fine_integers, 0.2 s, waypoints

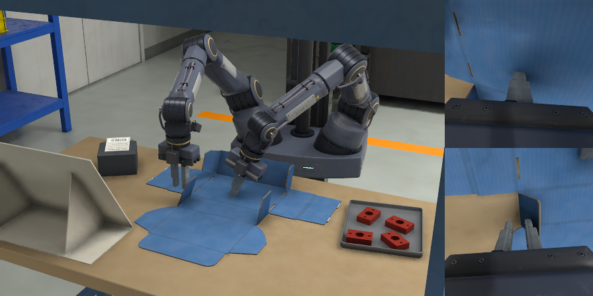R 609 -238 63, -1 0 -100, 18 98 0, 20. L 530 -101 16, 6 -36 -93, 23 91 -34, 0. Base. Camera 2113 363 860, -88 -28 -39, -29 96 -1
60902,-23817,6270,-2882,-31224,3,1989,53050,-10110,1599,3220,29707,-5507,0,0,0,0

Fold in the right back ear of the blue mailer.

60990,-23716,6164,-2894,-31230,-33,1591,53051,-10016,416,3226,29734,-5375,22,9,2,-1
